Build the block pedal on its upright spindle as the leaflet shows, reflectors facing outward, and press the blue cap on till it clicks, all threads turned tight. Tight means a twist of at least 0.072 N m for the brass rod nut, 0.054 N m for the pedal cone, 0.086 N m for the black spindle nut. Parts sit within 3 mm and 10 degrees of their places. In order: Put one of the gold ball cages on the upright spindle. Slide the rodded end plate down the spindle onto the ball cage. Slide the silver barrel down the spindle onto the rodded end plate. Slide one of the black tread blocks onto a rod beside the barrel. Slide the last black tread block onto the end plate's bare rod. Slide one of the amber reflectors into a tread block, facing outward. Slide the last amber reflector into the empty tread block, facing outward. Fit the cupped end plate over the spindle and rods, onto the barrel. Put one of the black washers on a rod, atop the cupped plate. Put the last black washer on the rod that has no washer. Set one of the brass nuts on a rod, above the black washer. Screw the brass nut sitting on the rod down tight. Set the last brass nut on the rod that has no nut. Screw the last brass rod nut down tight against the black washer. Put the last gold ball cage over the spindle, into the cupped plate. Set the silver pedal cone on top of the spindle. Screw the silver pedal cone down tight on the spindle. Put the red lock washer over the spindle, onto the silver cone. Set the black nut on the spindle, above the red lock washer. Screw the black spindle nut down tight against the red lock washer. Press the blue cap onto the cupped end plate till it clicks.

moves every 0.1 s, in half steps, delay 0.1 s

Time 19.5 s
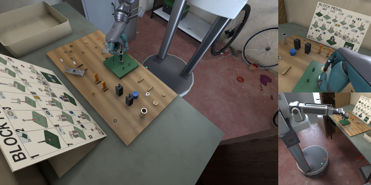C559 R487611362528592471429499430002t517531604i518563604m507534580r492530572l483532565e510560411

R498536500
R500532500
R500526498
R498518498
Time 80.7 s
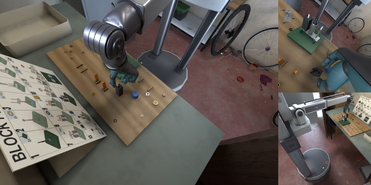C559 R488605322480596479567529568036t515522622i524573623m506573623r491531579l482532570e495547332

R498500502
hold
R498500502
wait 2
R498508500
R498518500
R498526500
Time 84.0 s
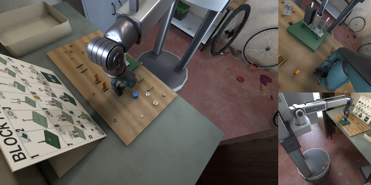C559 R488615322480596479568529568020t515528622i524563623m507564623r492529570l484530560e494555332

R500480502r500499496l500500498
R500474502r500500496
R500466504502506500500
R499460508502520500500
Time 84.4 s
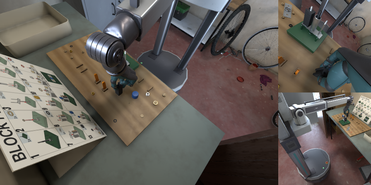C559 R488611322479596479568529568020t515528622i524563623m507564623r492528566l483530557e494551332

R499454512500540500500t500509498r500500497
R501454518500560500500
R503460522500572500500
R500464526500578500500
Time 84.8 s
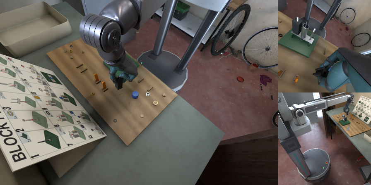C559 R488601325473596488586529541020t515528622i524562623m507564623r492528565l483530557e492542338

R500472528498578500500
R500476528498578500500
R500478528500576500500
R500478528500578498500
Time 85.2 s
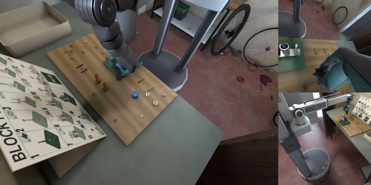C559 R488596331470595504595530488020t514528622i524562623m507564623r492528565l483530557e491538350

R498480528498578498500
R498482528498576500500
R498482528500576500500
R498482528500576500500
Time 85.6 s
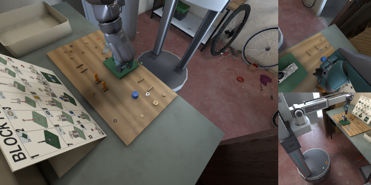C559 R489591338478596519573529438020t514528622i524562623m507564623r492528565l483530557e493534363

R498480528500576500500
R498480528500576500500t502510497m499495498r500501498l501501500
R498480530500578500500
R498480532500578500500
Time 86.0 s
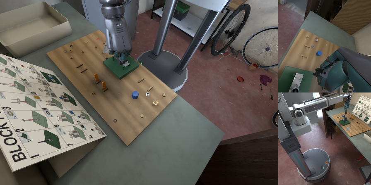C559 R489587344492596528529530409020t515528622i524562623m506564623r492529564l483531556e498531375

R498480532500578500500
R498480534500576500500
R498478538500576502500
R497478542500578502500
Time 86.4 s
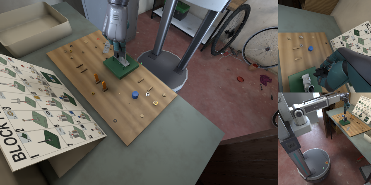C559 R489583351508596528474529408020t515528622i524562623m506564623r492529564l483531556e505527384

R499486540500570500500
R498498532502554500500
R499504520502536500500
R499504508
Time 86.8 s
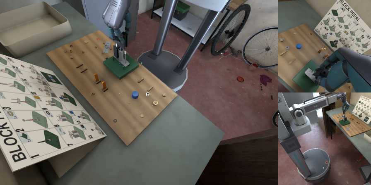C559 R489581359520596522436529429020t515528622i524562623m506564623r492529564l483531556e510526389

R498502502500504500500
hold
hold
R500500498500500500500
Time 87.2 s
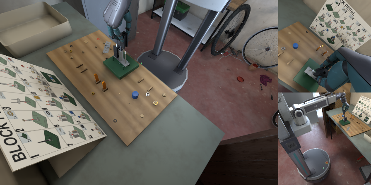C559 R489581359520596521433529432020t515528622i524562623m506564623r492529564l483531556e510526390

R504502494498504500500
R505504492496506500500
R505506492496506500500
R505506492498506500500
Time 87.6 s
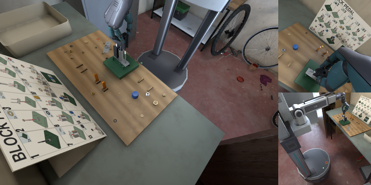C559 R490582358521596518431528434020t515528622i524562623m506564623r492529564l483531556e512527389

R505508492498506502500
R502508494498506502500
R500510498498504500500t500509497l500500501
R498510500
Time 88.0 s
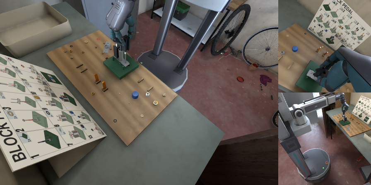C559 R491584357521596516428526436020t515528622i524562623m506564623r492529564l483531556e513528389

R498510500
R498508500
hold
hold
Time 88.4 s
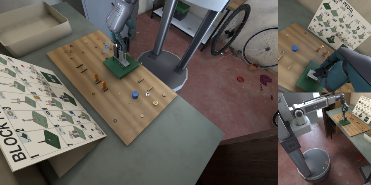C559 R491585357521596516428526436020t514528621i524562623m506564623r492529564l483531556e513530389

hold
R498510500
R498522500
R498534500
R500540500
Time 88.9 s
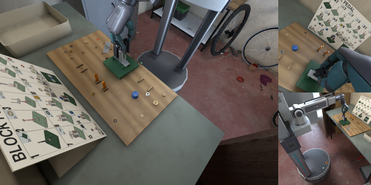C559 R491588357521596516428526436020t514528621i524562623m506564623r492529564l483531556e513533389

R498540500
R498540500
R498534500
R500530500
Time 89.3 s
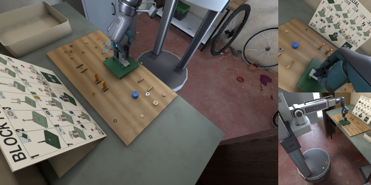C559 R491597357521596516428526436020t514528621i524562623m506564623r492529564l483531556e513540389

R500524500
R498520500
R498516500
R498512500
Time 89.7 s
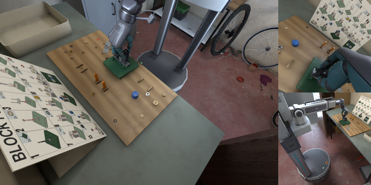C559 R491602357521596516428526436020t514528621i524562623m506564623r492529564l483531556e513544389

hold
hold
hold
Rt501505499i500498499m500497499r500500499
R498498500t500499500i500501500m500501500r500501500
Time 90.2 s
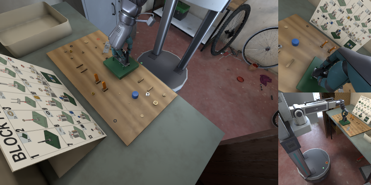C559 R491603357521596516428526436020t514528621i524562623m506564623r492529564l483531556e513544389

Rr499500500
Ri500501500m500501500r500500499
Rt500499500i500501500m500501500r500500499
R498498500i500501500m500501500
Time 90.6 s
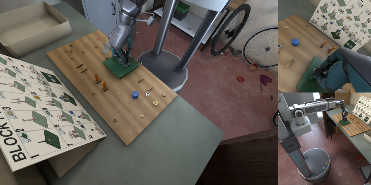C559 R491603357521596516428526436023t514526622i524564623m506565623r492529564l483531556e513544389

R498488500t500496500i500504500m500504500
R500478500
R500468500
R498466500t501500500i500504500m500502500r500500503l499501504
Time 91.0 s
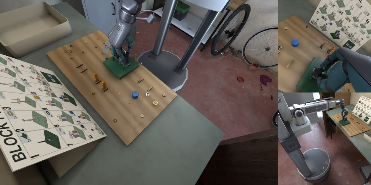C559 R491599357521596516428526436030t514523622i524567623m506569623r492529564l483531556e513541389

R498476498r499501506l499500506
Rt501502500l500500510
Rr499499507l501499508
Rr500500506l501500506
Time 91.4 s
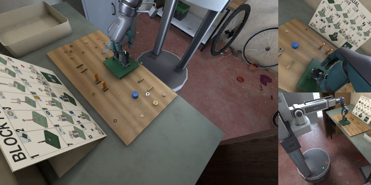C559 R491595357521596516428526436031t515524622i524571623m506570623r492530570l482531563e513538389

Rr500500505l500500504
hold
Rr500501502l500501502
Rl500501502
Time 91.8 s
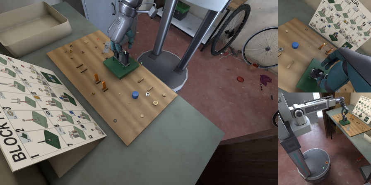C559 R491595357521596516428526436031t515525622i524571623m506570623r492531578l482532569e513538389

hold
Rr499501501l500501502
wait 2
Rt500499501i500502500
Rt500492502i499510500m500492496r500500499
Rt500480502i497521499m499479486
Rt500471500i494527496m499474476
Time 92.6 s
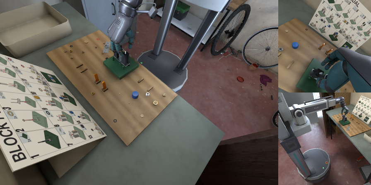C559 R491596357521596516428526436039t515517623i523580623m506562619r491531578l481532571e513538389

Rt500476499i493523495m500475470
Rt500483498
Rm501493487
Rm501497494
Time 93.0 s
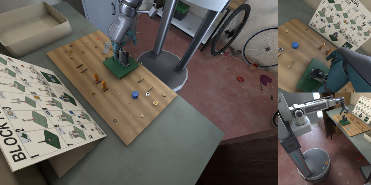C559 R491595357521596516428526436063t515492622i516603618m506538590r491531578l481532571e513538389

hold
hold
hold
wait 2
R491498487498490502500t500501500i499495502
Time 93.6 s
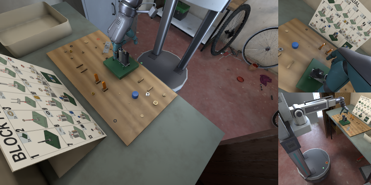C559 R491595357521596516428526436064t515490622i516603618m506536587r491531578l481532571e513538389

R484494475498478502500t500505500i499483497
R476492464496464504500t500508500i499480491
R471494458494452506500t500510500i500488496
R469500454492440505500t500510499i500499500
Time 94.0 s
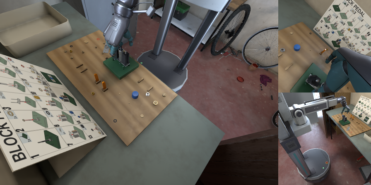C559 R487594350514597517445523419047t515498622i515584613m506536587r491531578l481532571e507538385

R469508452490432505500t500510494i500500499
R469516454488428505500t500511488i501495492
R471522458488428503500t500510486i501491489
R473526458488428501500t501511489i502490492
